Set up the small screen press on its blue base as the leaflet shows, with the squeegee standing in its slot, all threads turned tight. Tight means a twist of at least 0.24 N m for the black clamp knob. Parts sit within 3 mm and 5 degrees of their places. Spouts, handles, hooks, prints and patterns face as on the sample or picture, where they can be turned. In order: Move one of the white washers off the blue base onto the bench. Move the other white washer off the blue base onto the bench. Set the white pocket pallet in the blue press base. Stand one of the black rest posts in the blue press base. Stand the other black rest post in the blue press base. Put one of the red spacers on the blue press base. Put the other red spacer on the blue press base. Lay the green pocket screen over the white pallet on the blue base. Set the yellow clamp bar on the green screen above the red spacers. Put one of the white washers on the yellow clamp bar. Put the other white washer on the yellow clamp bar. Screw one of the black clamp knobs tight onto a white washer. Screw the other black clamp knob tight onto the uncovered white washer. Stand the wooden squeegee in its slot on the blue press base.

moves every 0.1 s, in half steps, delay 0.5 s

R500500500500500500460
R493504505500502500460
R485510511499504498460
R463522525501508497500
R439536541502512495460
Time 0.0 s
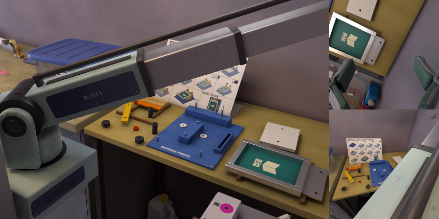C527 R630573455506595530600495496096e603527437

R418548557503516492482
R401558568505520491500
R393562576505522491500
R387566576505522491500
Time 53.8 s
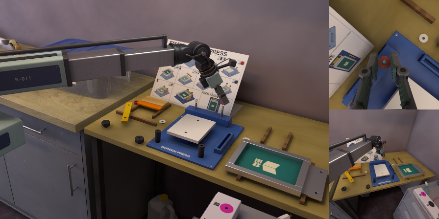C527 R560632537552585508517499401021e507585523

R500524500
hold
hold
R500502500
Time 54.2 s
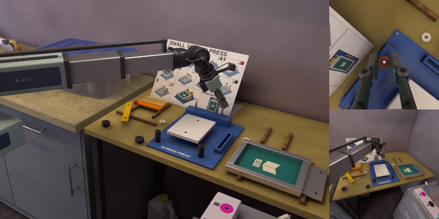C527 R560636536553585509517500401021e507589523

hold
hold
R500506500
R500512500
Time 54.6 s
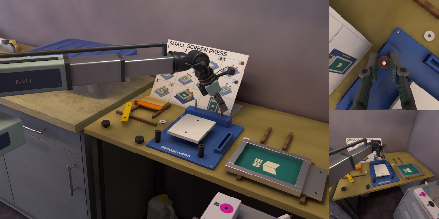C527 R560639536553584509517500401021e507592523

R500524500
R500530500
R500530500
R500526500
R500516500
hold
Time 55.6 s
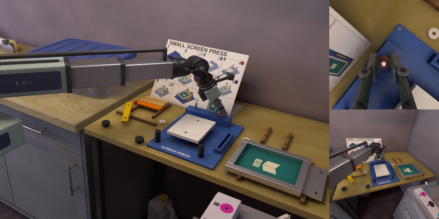C527 R560645536553584509517500401021e507597523

hold
hold
hold
hold
R500488500
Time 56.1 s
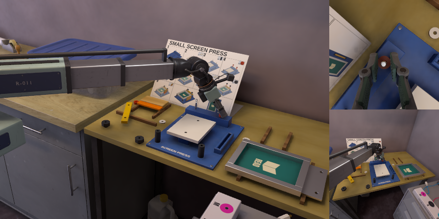C527 R560646536553584509517500401030e507597523

R498472501503502501505
R489446505510512504500
R477428512521526508500
R454432524537552517500
R432446535554576525500
R418462541563594532500
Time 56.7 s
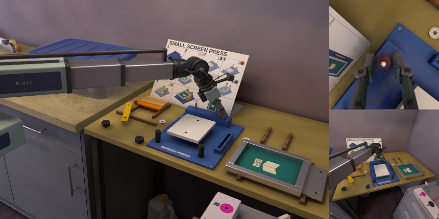C527 R560645536553584509517500401031e507597523

R410470545566602537500
R408474545563606541500
R408480545560606544500
R409484547557608548500
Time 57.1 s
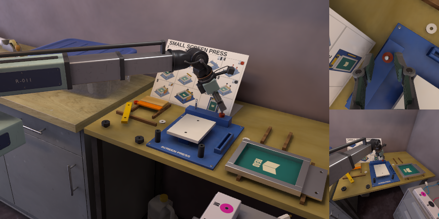C527 R556635539550586511500513401036e503586524

R408488545555608548500
R408494545552608552500
R409496547549608553500
R407498548544608557500
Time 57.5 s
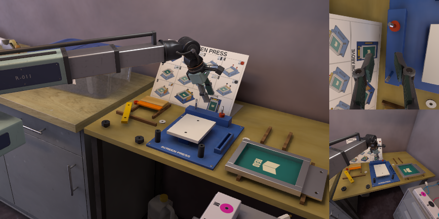C527 R542630545541590518446539425036e495580527

R409498547538608560500
R407500546533608562500
R407500546525608565500
R407502546518608568500
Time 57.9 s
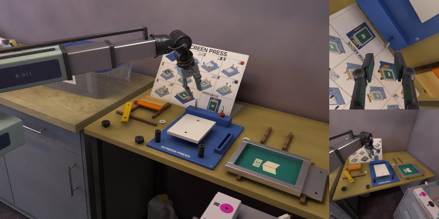C527 R528628553529593525408534481036e488578529

R406506544512606569500
R406512544506606571500
R406518544500604572500
R408526545496602573500
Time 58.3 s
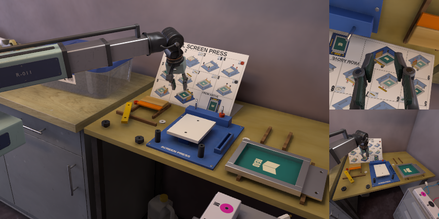C527 R513628560515594531409501541036e481577532

R410534545493600575500
R410542545486598575500
R413548541480596576500
R417550540474588572500
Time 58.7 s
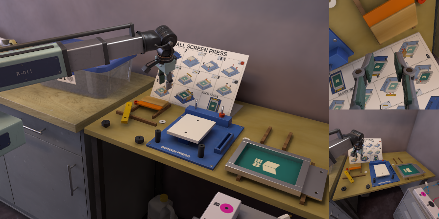C527 R499629567499594534452470582036e477579537

R423548535471578564500
R440538528474560552500
R457528521479544537500
hold
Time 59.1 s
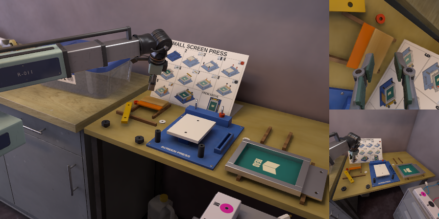C527 R484635574480591535514467593036e474585542

R489508505494512511500
hold
hold
hold
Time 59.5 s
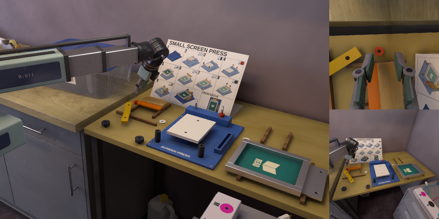C527 R473642580464587534558492581036e472593547

hold
R500508500
R500518500
R500536500
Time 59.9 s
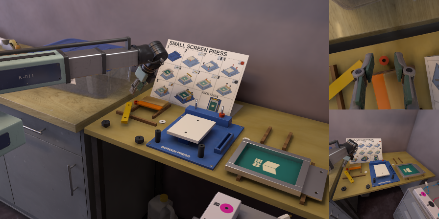C527 R471643581461586533564500577036e472594548

R501548497
R501552497
R501548497
R500540500
R500530500
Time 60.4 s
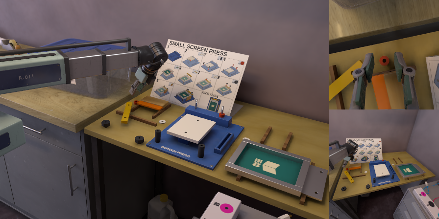C527 R471645581460586533564500577036e472596548

R500520500
hold
hold
R500500500500500500464
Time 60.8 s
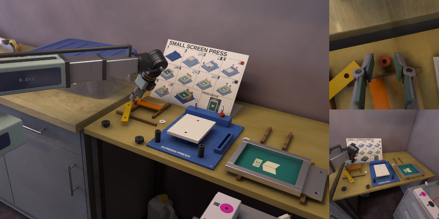C527 R471653580460585533564500577036e472603548

hold
hold
hold
hold
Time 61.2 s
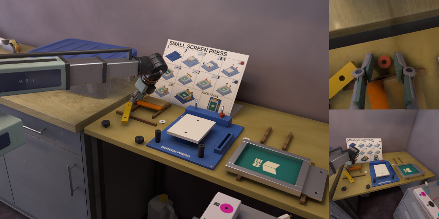C527 R471656580460586533564500577036e472605548

hold
hold
hold
R500488500
R502474499499502498500
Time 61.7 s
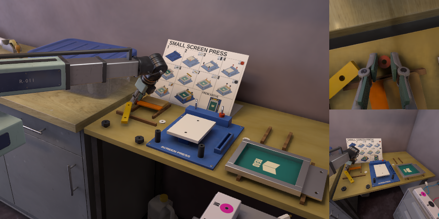C527 R471656580460586533564500577022e472605548

R509448496498508496500
R522428491500518494500
R553428477494542492500
R584440462492568491500
R608456452487588490500
R620466445485598491500
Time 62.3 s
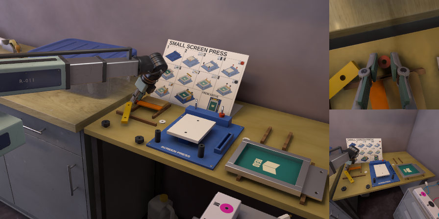C527 R471653580461586534565500576022e472602547

R625470442488602492500
R629472441492604492500
R631472440499606492500
R635472439503606492500
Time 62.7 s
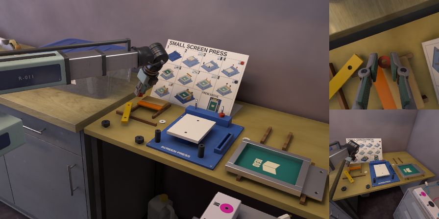C527 R479643577473588538581499559022e474592541

R635472439510604493500
R635472439515602494500
R627474442517594493500
R614476445517584493500
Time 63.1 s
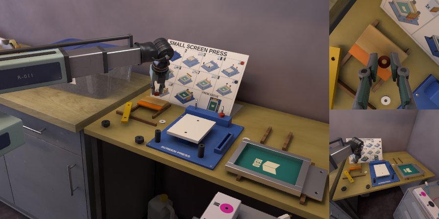C527 R499638568499591540600498508022e478587532

R589480458515566494500
R564486471513548495500
R536492483
hold
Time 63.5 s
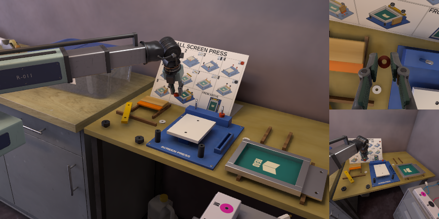C527 R517634559521590539591496460022e482585527

hold
hold
hold
R501506502
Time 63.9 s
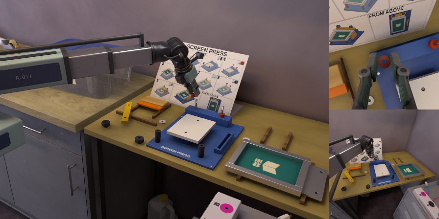C527 R534630551540585534567499426022e488584523

R501512502
R501522502502500499500
R500528500
R500532500
R500532500
